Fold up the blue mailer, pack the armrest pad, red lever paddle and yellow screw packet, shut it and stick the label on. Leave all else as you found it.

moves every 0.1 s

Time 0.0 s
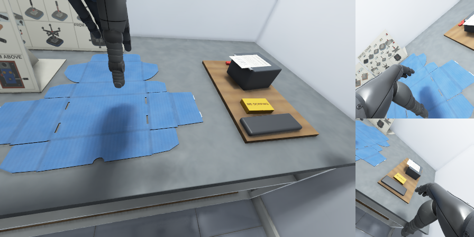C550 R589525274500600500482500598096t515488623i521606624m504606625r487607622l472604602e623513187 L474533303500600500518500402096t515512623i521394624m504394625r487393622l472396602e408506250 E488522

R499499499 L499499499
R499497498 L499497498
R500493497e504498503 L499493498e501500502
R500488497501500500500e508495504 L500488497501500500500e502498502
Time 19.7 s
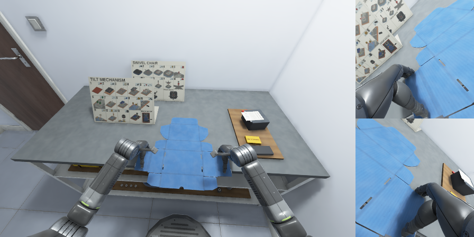C546 R554669330499599489506511599096t515488623i521606624m504606625r487607622l472604602e582632240 L451668336499599488494488401096t515512623i521394624m504393625r487393622l472396602e413633250 E504545

R500500498 L500500498
Lm500502500
Rm501500500
hold
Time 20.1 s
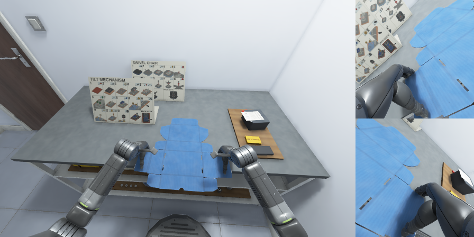C546 R554669329499599488506512599096t515488623i521606624m504605625r487607622l472604602e582632239 L451668336499599488494488401096t515512623i521394624m504394625r487393622l472396602e413633250 E504545

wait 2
L500501501
Lm501500500
Rm500501500
Lm500499500
hold
R500498501m499501500 L501499500t500496501i500505501m500505500r500505500l500503502
R500494502 L500496501
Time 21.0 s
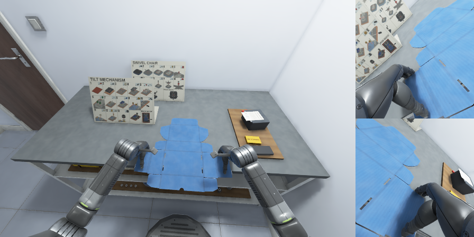C546 R554668329499599488506512599096t515488623i521606624m504606625r487607622l472604602e582632239 L451668336499599488494488401096t515510624i521397625m504397625r488396622l472397603e413633250 E504545

R499487505 L500492502500500499500t500495501i500505501m500505500r500505500l500503502
R496479509501500500500 L500489502t500495501i500503501m500501500r500504500l500503502
R490474516503500500500 L500491500502500498500t500488502i500506501m500502500
R483473524505500500500 L500496497503500495500t500496501i500502500
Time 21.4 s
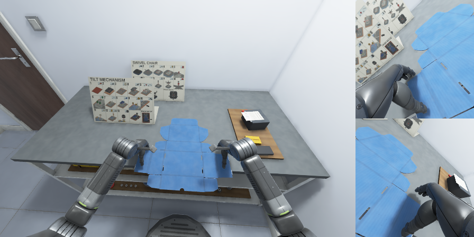C546 R551659335499600491506509599096t515488623i521606624m503606625r487607622l472604602e581631244 L451665336502599490494490401084t515501625i521403626m504400625r488401622l472401605e412633250 E504545

R478472530506500500500 L500501494503500494500t500492501i500504500m500503500
R475473532507500499500 L499502494504500494500t500505499i500498499m500501500
R475472533508500499500 L499503494504500494500
R475472532508500500500 L500503493504500493500
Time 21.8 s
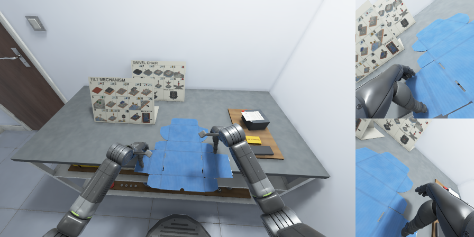C546 R541648349500600502506498600096t515488623i521606624m503606625r487607622l472604602e574630257 L451666334511599495493496400086t515503625i521402625m504402625r488401622l472401605e410633243 E504545

R475472532508500500500e484491529 L500503494504499494500
R475473532508499500500e493485532 L500503495503499495500
R475474533508498500500e496482532 L500504497
R474475533508497500500e498480532 L500505499
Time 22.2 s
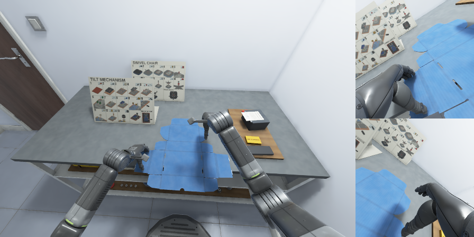C546 R530637363500599513504487599096t515488623i521606624m503606625r487607622l472604602e569624271 L451668332517599499494500400088t515505625i521402625m504402625r488401622l472401605e409633238 E504545

R474475532509496500500e500477531 L501506500
R475475533509496500500e501475531 L501506500
R479478528507496500500e501476527 L501505499
R484485520505497500500e499483519 L501505498
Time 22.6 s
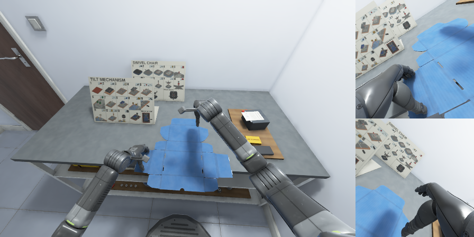C546 R520627376500597524498476597096t515488623i521606624m503606625r487607622l472604602e569614284 L451669332517599500494501400087t515505625i521402625m504403624r488401622l472401605e409633237 E504545

R491490512504499501500e498490510 L501505498m500498501
R496496505e499497503
hold
Lm500498501
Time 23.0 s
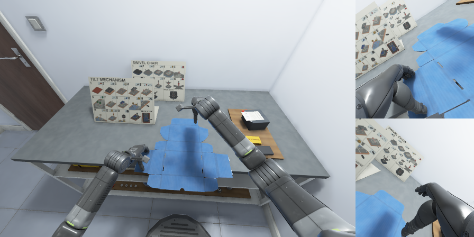C546 R518625379499597526498474597096t515488623i521606624m503606625r487607622l472604602e568612287 L451669332517599501494502400087t515505625i521402625m504402625r488401622l472401605e410633237 E504545

L500505499498501499500m500497501
Lm500497502
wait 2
Lm499496501
R501500501 Lm499495501
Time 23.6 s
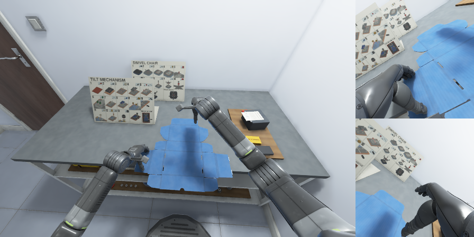C546 R518625379499597526498474597096t515488623i521606624m503606625r487607622l472604602e569612287 L451669333517598502494503400087t515505625i521402625m504403626r488401622l472401605e409633237 E504545

R501501502
R501501502
Lm500494500
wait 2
Rt517498499i500501499m500489500r500493501l500491504 Lm500493500
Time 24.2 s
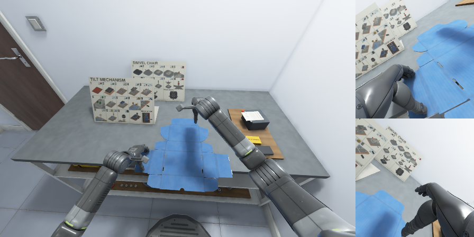C546 R518626379499597526498474597096t515488623i521606624m503606625r487607622l472604602e569612287 L451669333517598501494503400087t515505625i521402625m504403625r488401622l472401605e409633237 E504545

Ri501491502m500484501r499484503l498488506
Rt516499499i502485504m499485501r497484503l496486506
Rt514499498i503484503m499485499r496484501l497486504
Rt514500497i502484502m500485498r498484500l498486504
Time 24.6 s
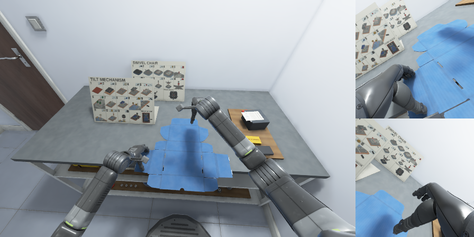C546 R518626379499597526498474597085t538486621i523586629m503586625r484587624l468586610e569612287 L451669333517598501494503400088t515505625i521402625m504402625r488401622l472401605e409633237 E504545

Rt516500497i500484501m501485498r500485499l499486502
Rt515500496i499484500m501486497r502485498l500486501
Rt514500496i499485499m501486496r502485497l501486501 Lm499493501
Rt515501495i499488499m501486495r502486496l503487499
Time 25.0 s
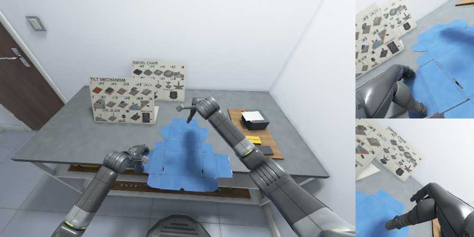C546 R518626379499597526498474597065t557486616i522565629m504567621r486567622l468569612e569612287 L451669333517598501494503400088t515505625i521402625m504402625r488401622l472401605e409633237 E504545

Rt515502494m501487494r502486495l504488498
Rt515502493m500487493r502487495l505489498
Rt515503492i500498499m500488492r502487494l505490497 Lm500493500
R500500502t514503492m500489494r502488493l504492497
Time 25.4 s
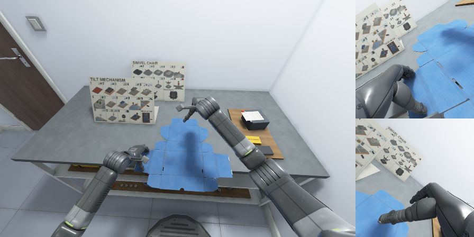C546 R518626379499597526498474597051t576489607i522559628m504551612r488550615l474554609e568612287 L451669333517598501494503400088t515505625i521402625m504401626r488401622l472401605e409633237 E504545

R499500505500499500500t513503492i500497499m501491495r501488492 L501505499499500500500
R497499509t512503492i499494498m501491496r501490493l501497498 L501504498501500500500
R495497514501499500500t512504491i499494498m501491495r501494495l501497498 L501503497504500500500
R492496518502498500500t512504489i499495498m501494496l502498498 L500502496508500500500t500499500m500496499
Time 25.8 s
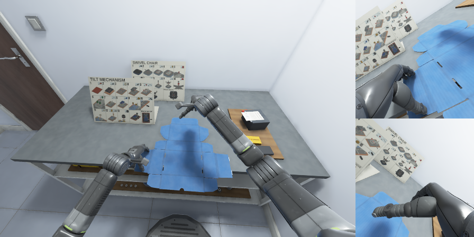C546 R516625383499596527497473596038t592493596i521554626m505539607r490539607l476549606e567610288 L451669332517598506494508400092t515505624i521402625m504396626r488401622l472401605e409633234 E504545

R491495520503498500500t512505489i500496498m500497497l502498498 L500502495510500499500t500493501i500503501m500501500
R491495520503498500500t510504490m500499499l501498497 L500502495510500499500t500487502i500506501m500505500
R491496521502498500500t508504492i500497498l501498497 L500503496511500499500t501483502i500508502m500507501
R492496521502498500500t509505489i500497498l501498497 L500503497511500499500t501485502i500506501
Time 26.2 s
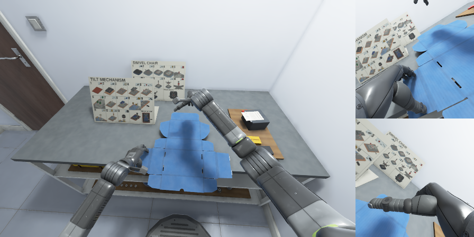C546 R512623393498595530494470595029t604499584i521549623m506538605r490538606l477546602e562606293 L451668331519596521494522403085t515503625i521408627m504397625r488401622l472401605e410633227 E504545

R492496521502498500500t509505487i500497497 L500503497511500500500t501486502i500502501
R492497522502498500500t509505487i499496497 L501503498512500500500t500489501m500503500
R492497522502498501500t508506487i499496497 L501504499512500499500t500491501i500499500m500502500
R492497520502498501500t506506488i499496497 L500504499511500499500
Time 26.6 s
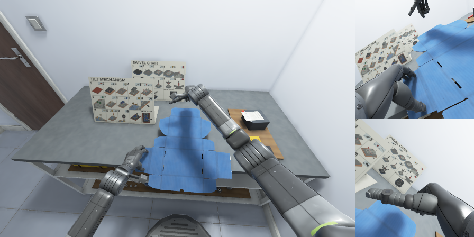C546 R509622401497595532491468594020t615506567i520544619m506538605r490538606l478546601e556600298 L451667330520591535494537407081t515500625i521409627m504400625r488401622l472401605e412632219 E504545

R494497517502498500500t506507487i500497497 L500505499508500499500
R496498512502499500500t504505490i500497497l503500500 L500505500506500500500t501493500i500498499
R499499507i500497497l505500499 L501505501504500500500t500494500
Ri500497496l505499499 Lt500495500
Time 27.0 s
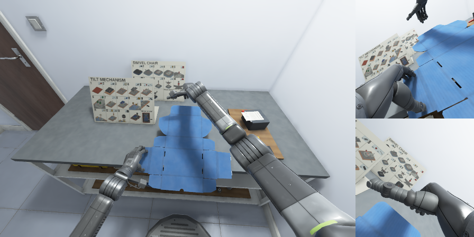C546 R507621406496594534490466593012t620512556i520540615m506538605r490538606l474547602e552597300 L451667330520589541494543410082t515500625i521408626m504400625r488401622l472401605e413632215 E504545

Rl506499499 Lt500497501i500498500
Ri500498496l506499499 Lt500499500i500497499
Ri500497496l506499499 Lt501500500
Ri500497496l506499498 Lt501501500i500497500
R501505503i500498496l506498498 Lm500499500
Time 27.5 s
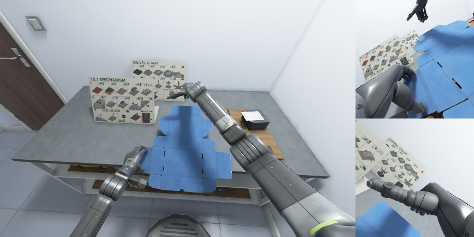C546 R507621405496594534490466593010t620512555i520536609m506538605r490538606l474547602e552597300 L451667330520589542494544410084t515502625i521404626m504401625r488401622l472401605e413632215 E504545

R501512506i500499498l506498498 Lt500501500
R500521511l506498499e493494503
R501531516l506499499e490486507
R502535515l506499499e487484507
